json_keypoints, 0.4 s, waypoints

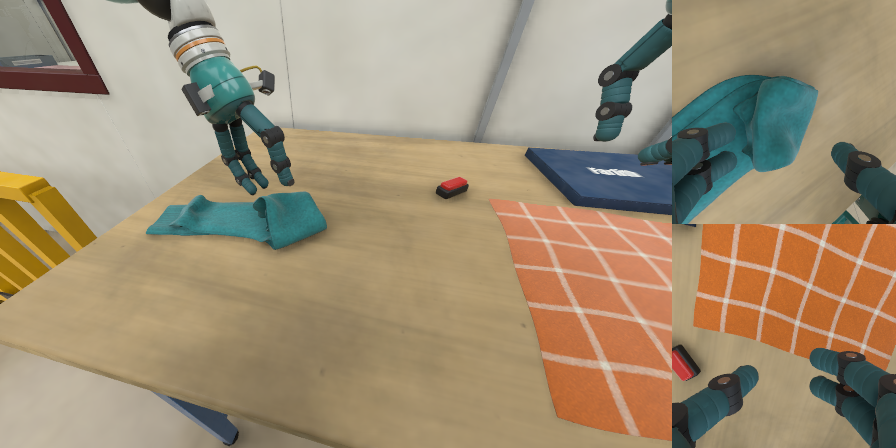R 500 -178 169, -1 1 -100, -93 -38 0, 37, tips 0 -27 145, 12 27 147, -12 26 147. L 456 213 81, -11 -44 -89, -35 -82 45, 70, tips 0 44 146, 12 -43 147, -12 -43 147. Base. Head 18 39. Camera 190 26 249, 74 24 -63, 31 -95 0
{"right": {"points": [500.8, -178.4, 288.6, 526.3, -167.1, 168.4, 473.5, -188.5, 168.7], "thumb": [0.0, -27.5, 145.2], "index": [11.5, 26.7, 146.5], "middle": [-11.5, 26.5, 146.7]}, "left": {"points": [469.4, 265.5, 188.2, 440.1, 176.4, 101.0, 471.8, 250.0, 61.0], "thumb": [0.0, 43.8, 145.6], "index": [11.5, -43.2, 146.7], "middle": [-11.5, -42.6, 146.5]}, "base": [0.0, 0.0, 0.000], "head": [0.311, 0.682]}

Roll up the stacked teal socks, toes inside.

{"right": {"points": [500.6, -178.5, 288.4, 526.3, -167.1, 168.3, 473.2, -188.6, 168.6], "thumb": [0.0, -27.9, 145.6], "index": [11.5, 26.8, 146.6], "middle": [-11.5, 26.6, 146.7]}, "left": {"points": [436.1, 186.8, 204.1, 414.2, 140.1, 86.8, 462.5, 216.0, 82.1], "thumb": [0.0, 44.3, 145.4], "index": [11.5, -43.2, 146.6], "middle": [-11.5, -43.1, 146.3]}, "head": [0.310, 0.680]}
